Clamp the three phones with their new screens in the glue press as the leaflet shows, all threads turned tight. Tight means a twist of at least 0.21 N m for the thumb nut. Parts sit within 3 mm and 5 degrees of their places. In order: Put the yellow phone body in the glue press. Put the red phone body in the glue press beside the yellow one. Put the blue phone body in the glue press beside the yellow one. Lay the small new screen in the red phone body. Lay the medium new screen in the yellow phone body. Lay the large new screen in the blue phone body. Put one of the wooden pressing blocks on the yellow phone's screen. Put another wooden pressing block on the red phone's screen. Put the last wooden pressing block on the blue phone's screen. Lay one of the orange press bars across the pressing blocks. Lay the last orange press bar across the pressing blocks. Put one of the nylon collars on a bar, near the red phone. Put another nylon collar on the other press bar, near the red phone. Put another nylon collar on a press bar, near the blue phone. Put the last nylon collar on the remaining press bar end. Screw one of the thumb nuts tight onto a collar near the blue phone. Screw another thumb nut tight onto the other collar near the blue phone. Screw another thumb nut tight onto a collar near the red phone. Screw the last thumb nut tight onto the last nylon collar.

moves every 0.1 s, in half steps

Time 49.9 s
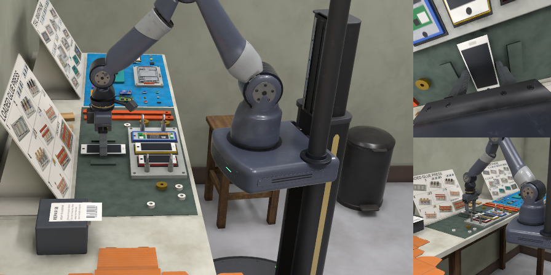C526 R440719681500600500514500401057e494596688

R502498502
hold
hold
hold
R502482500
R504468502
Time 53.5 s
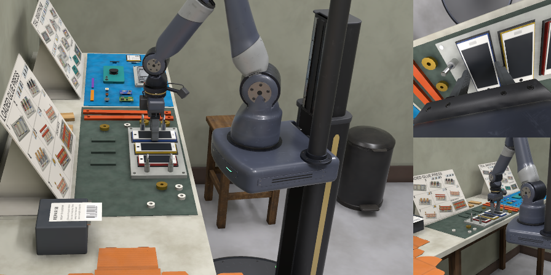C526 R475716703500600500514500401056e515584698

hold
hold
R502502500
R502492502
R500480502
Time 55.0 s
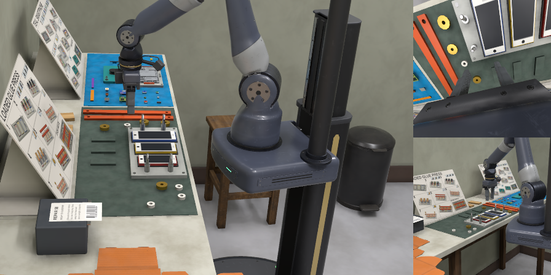C526 R454699711500600500518500402054e515584701

R403516538500496500500
R403518538500494500500
R407520537500494502500
R407524537500494502500
R407526537500494502500
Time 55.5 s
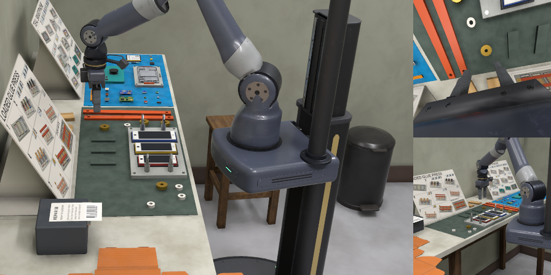C526 R427705721501600500523500403054e494597707

R409528535
R409528535502496500500
R411528535502494500500
R425528530500494502500
R446524522
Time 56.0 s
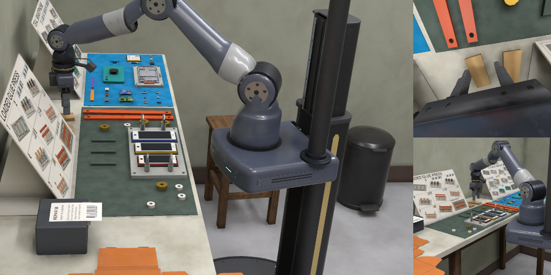C526 R403713731501600500528500404054e476618713

R469516514
hold
R500498500
hold
hold
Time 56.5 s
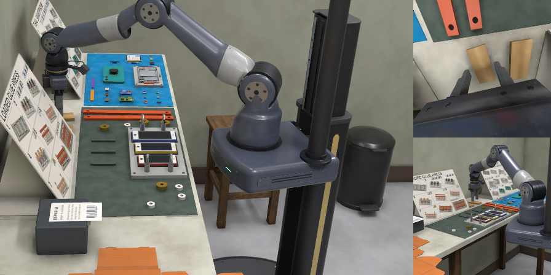C526 R398715732500600500528500404054e473623714

hold
hold
R504496498
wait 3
R502506500500498500500
R502516502
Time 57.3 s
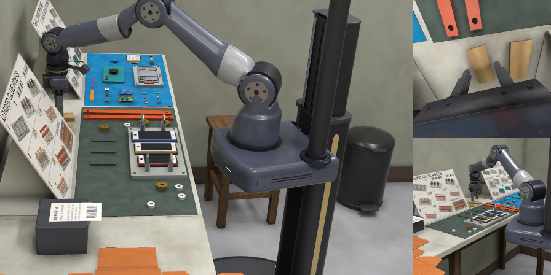C526 R399715732500600500529500404054e473623714

R500522502
R500522500
R502514498
R502506498
R502500500
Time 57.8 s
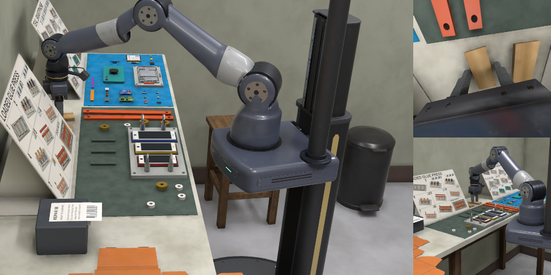C526 R398720732500600500529500404054e472625714

hold
R502498500500500500478
R502498500
hold
hold
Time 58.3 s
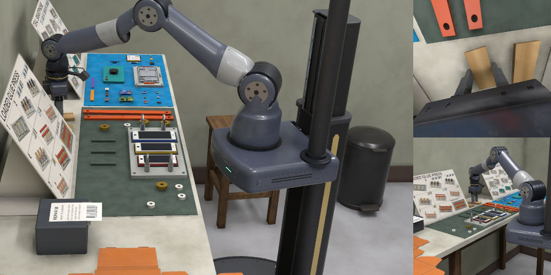C526 R398720732500600500529500404041e472625714

hold
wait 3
R502482500
R506468498
R523468486500502502500
R544478472
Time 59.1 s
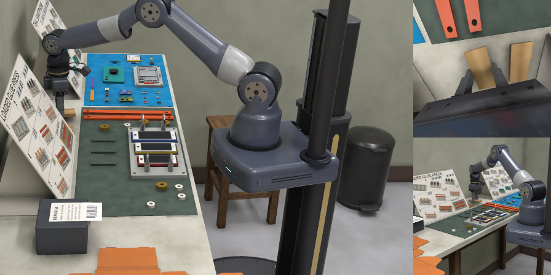C526 R400716731500600500529500404041e474621713

R568482459500504500500
R584486451
R591486445500504500500
R589488445500506498500
R591490445500506498500
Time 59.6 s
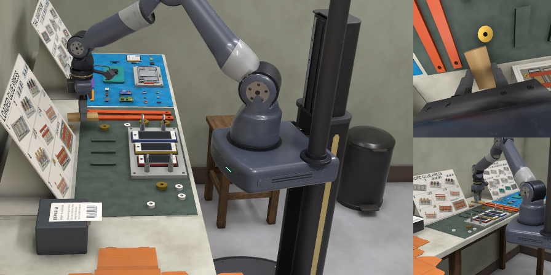C526 R422712718500600500525500403041e488602706

R591492445500504500500
R593492445500504500500
R591492447500506498500
R589492447498506498500
R589494447498504500500
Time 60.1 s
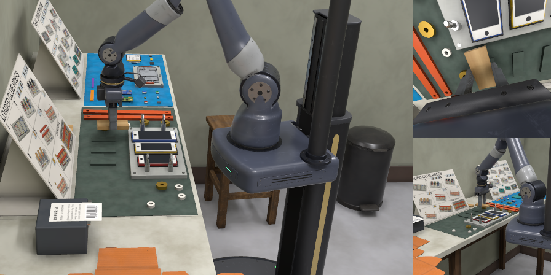C526 R446711703500600500520500402041e503590698

R591494445500504500500
R587494445500504498500
R589496445500506498500
R586498449
R572502460498504500500
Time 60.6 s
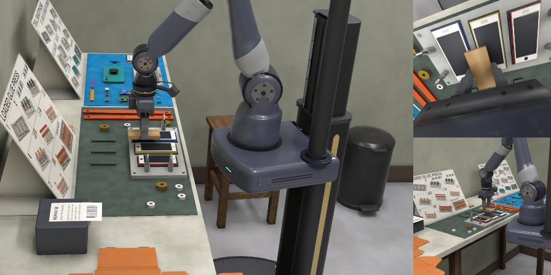C526 R471710688500600501516501401041e519582692

R555506468
R530504482
R508502495
hold
hold
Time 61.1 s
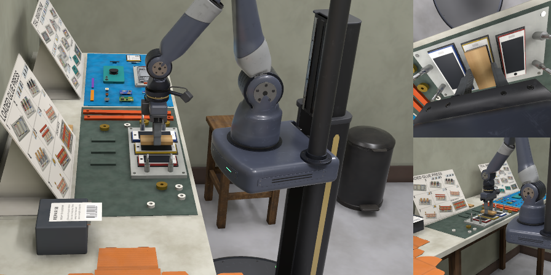C526 R478711683500600500514500401041e522581690

hold
hold
hold
R498500502
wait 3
R502510500
R502520498
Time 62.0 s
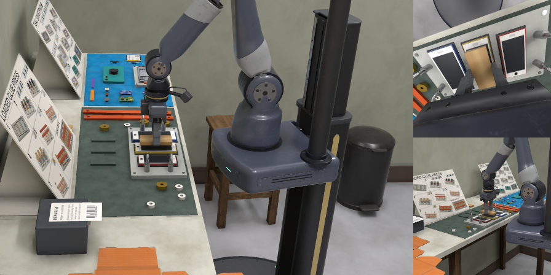C526 R478712683500600500514500401041e521581690

R500520498
R500512500
R500506502
hold
hold
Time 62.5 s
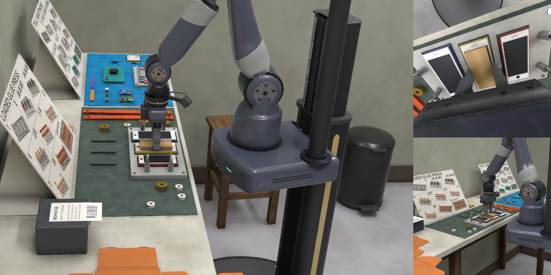C526 R478715683500600499514499401041e518583690

R502502500502500500511
hold
hold
hold
R500490502
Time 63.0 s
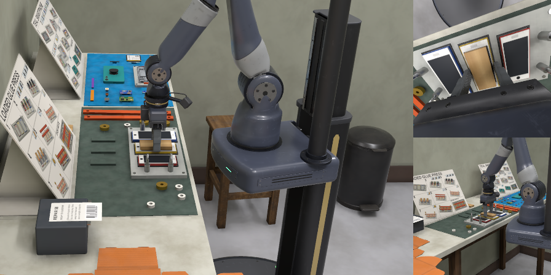C526 R478715683500600500514500401052e518583689

R500474502
R486468505500494504500
R463476513498480506500
R436486525495464510540
R413490533495452514540
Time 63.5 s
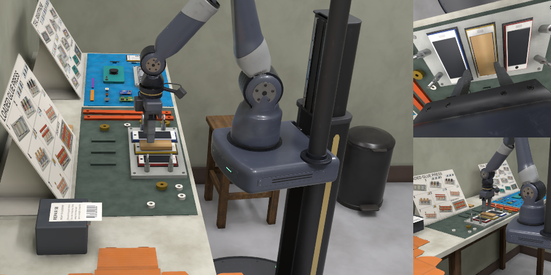C526 R470709686496600498529499404056e520582692

R401492536493444515540
R399496536491442513539
R397496536491440513500
R399496536489440515500
R403498534487442513500
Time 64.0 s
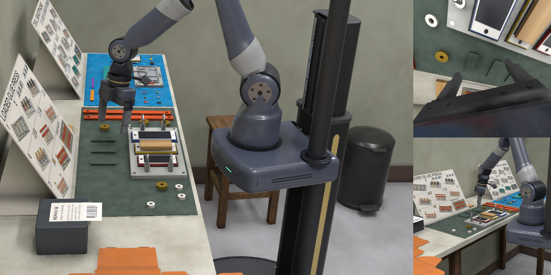C526 R442708696487598485574499433101e506588699

R403500534485442511500
R403500532485442509500
R405500532485442509500
R405506534485442507500
R407510537490444503500
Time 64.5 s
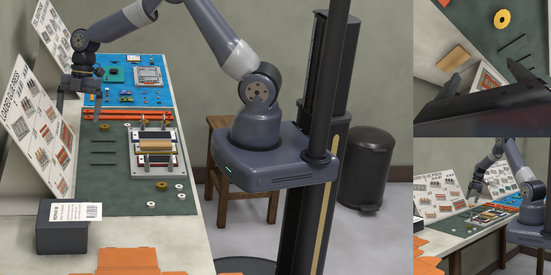C526 R415708705495594465599499483104e486605710

R419520532494450502500
R440532525498462502500
R465528515500478502500
R485512507
hold
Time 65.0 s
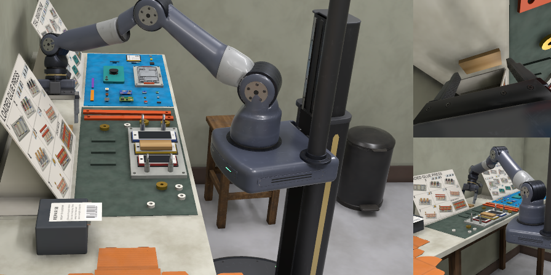C526 R401714711506593463599499514104e472625714

hold
hold
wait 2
R502496498
hold
hold
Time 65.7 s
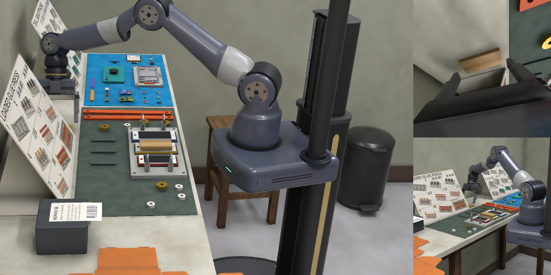C526 R401714710505593463599500513104e473624714

hold
R502508502500498500500
R504518502
R504524502500498500500
R502522500
R502514500
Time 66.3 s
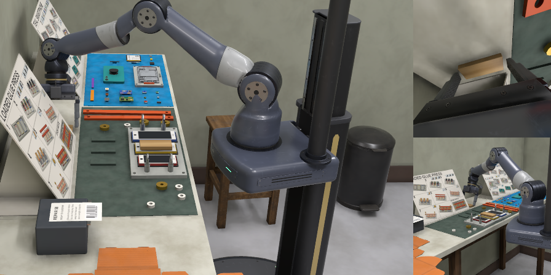C526 R401719711506593463599500514104e471627715

R502506500
hold
hold
R502496500500500500478
hold
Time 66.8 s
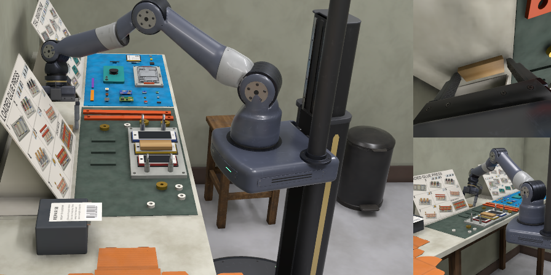C526 R401720711506593463599500514101e471627715

hold
hold
hold
hold
R502484498
R506468500
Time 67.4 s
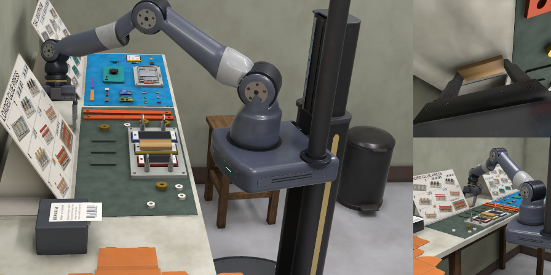C526 R401718711506593463599500514091e471627715

R528462506
R557464513
R584470509
R600476500
R605482489
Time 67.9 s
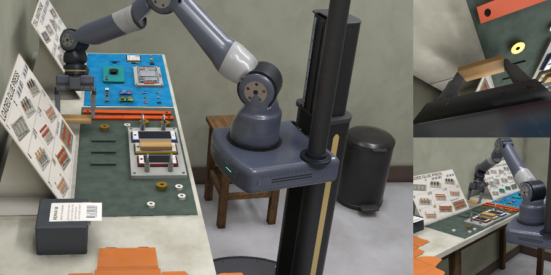C526 R418710713505593463599500514091e483610715

R606484475
R605488462
R598490452
R593492443
R590492435
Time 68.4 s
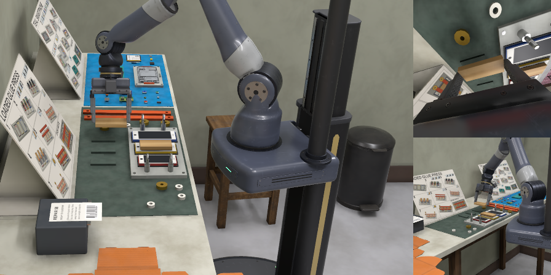C526 R446708702505593463599500514091e500593708

R584492431
R580494426
R577496422
R573498420
R573500418
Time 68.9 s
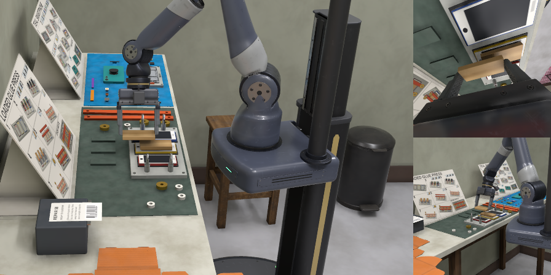C526 R468707680506593463599500514091e514584698

R567504421
R556512434
R542518451
R520512476
R507504493
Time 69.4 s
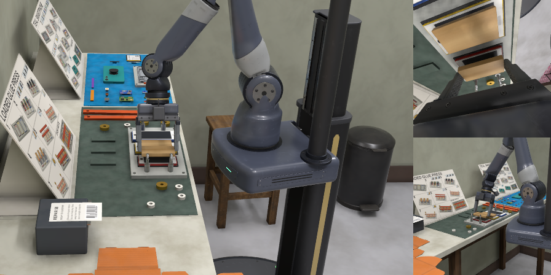C526 R481710665506593463599500514091e519582691

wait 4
R498500502
hold
hold
hold
R500510502500502500500
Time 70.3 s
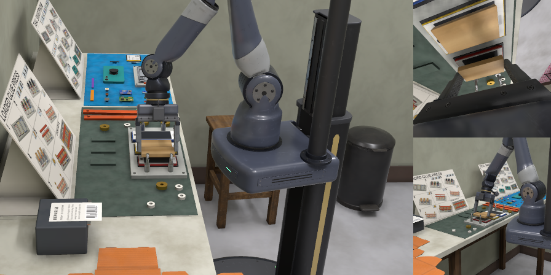C526 R481710665506593463599500514091e518582691

R502520502
R502522502
R500514500
R500506500
hold
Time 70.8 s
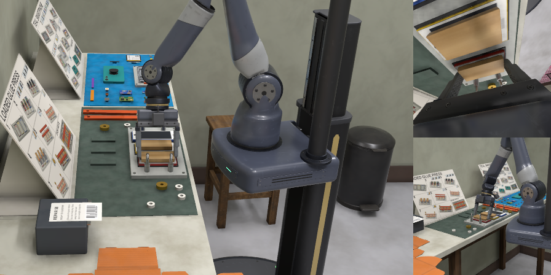C526 R480714665506593463599499514091e514584691

hold
R502502502500500502511
hold
hold
R500500500
R500488500
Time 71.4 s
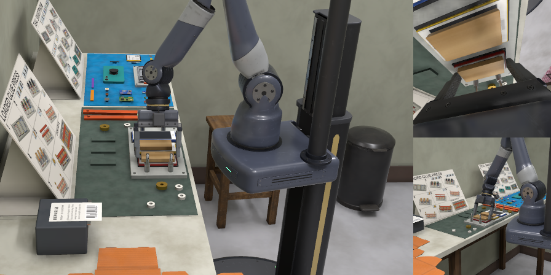C526 R481715665505593463599500514102e514584691

R500466500
R500446500
R500434500
R500434500
R500444500
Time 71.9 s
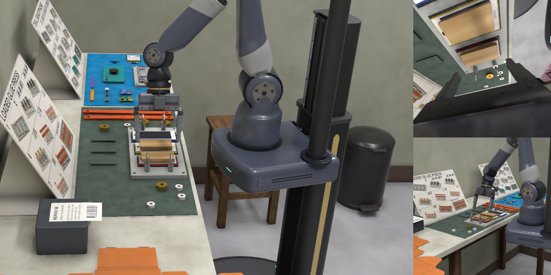C526 R481700665505593463599501514102e529579692

R500464502
R500484502
hold
hold
B500501500
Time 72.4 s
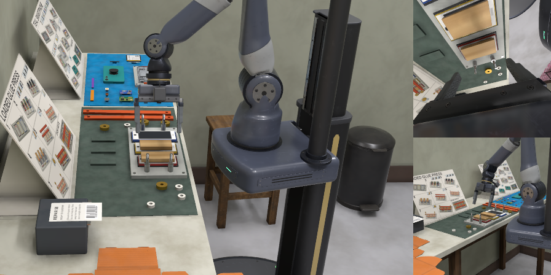C526 R481696665505593463599500514102e533578693

B501506500
B503515500
B506526500
B508536500
B509545499
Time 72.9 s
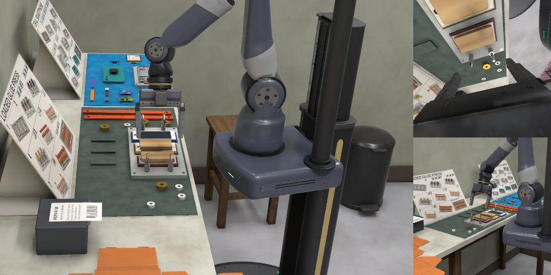C526 R482696655505593463599500514102e535578682

B510552499
B512558499
B513562500
B513563500
B513563499
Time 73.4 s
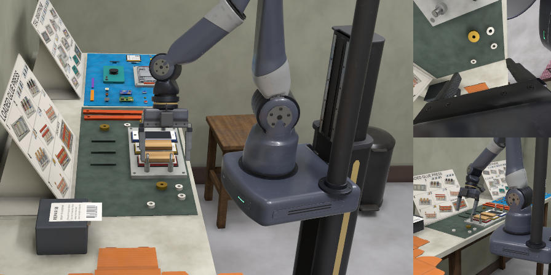C526 R488696622505593463599500513102e541578650

B513563499
R500500500 B512560500
B512556500
B510548499
B509541499
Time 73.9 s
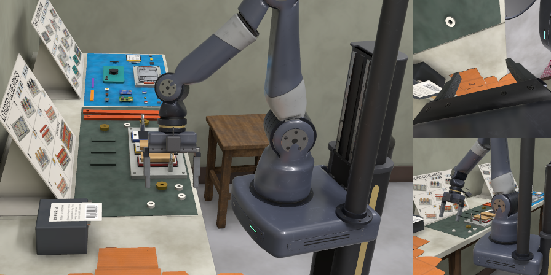C526 R494696591505593463599500513102e546578618

B506532500
B504521500
B502510500
hold
hold
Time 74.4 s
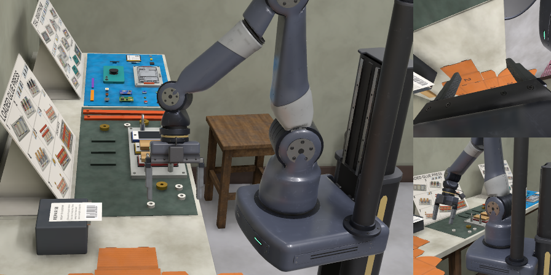C526 R495696581505593463599500513102e548578608

hold
hold
R481496487506490500500
R458494471514478503500
R437498457520468504500
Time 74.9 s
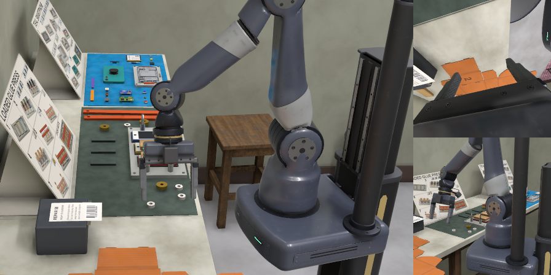C526 R492695579506594466598500518102e544579606

R426502448524462506503
R416504443525460510500
R414506443525460512500
R414506441523458514500
R416506441521458516500
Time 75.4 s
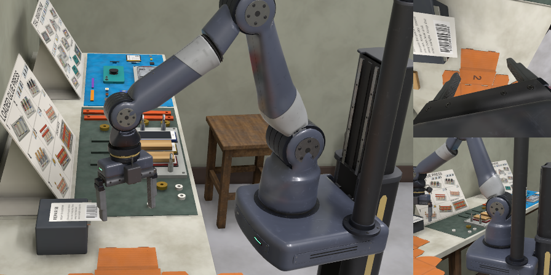C526 R469696562505600494583499556105e527587593

R414508443519458519500
R412508443519460519500
R412508441516460521500
R412510439514458523500
R414512441512460523500
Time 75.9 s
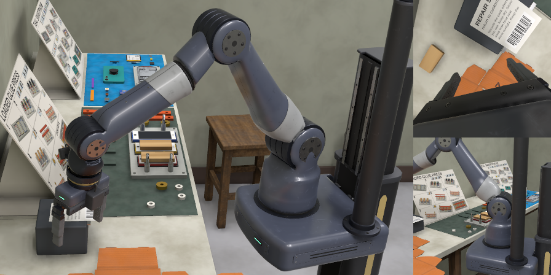C526 R444699545486599510555500584105e514599578

R412512439512460525500
R413516437510460525500
R416520439506460521500
R418530442501460514500
R424542444498464506500
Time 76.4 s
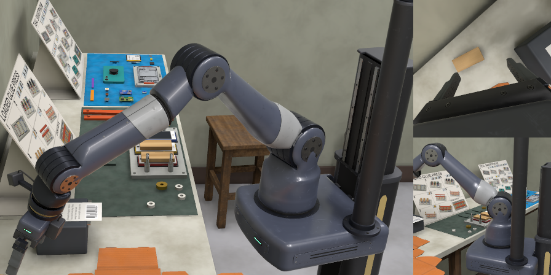C526 R421704527464593508520499598105e504615567

R447552460498474502500
R470550478498484502500
R486528493498492502500
R496510502
hold
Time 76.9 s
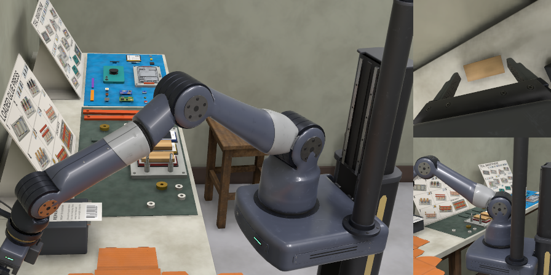C526 R412714521462593502506500600105e498627564

hold
hold
hold
R502496502
R502496504
hold
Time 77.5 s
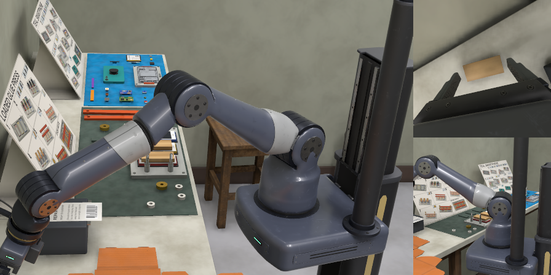C526 R412714521462593502506500600105e498626564

hold
hold
R502506500
R502516500
R502522500
R502522502
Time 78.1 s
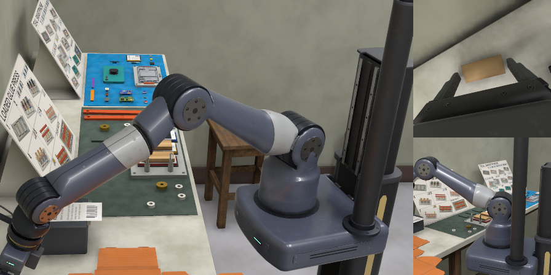C526 R412718521462593502506500600105e498628563

R502514502
hold
hold
R502498502500500500477
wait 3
R500498502
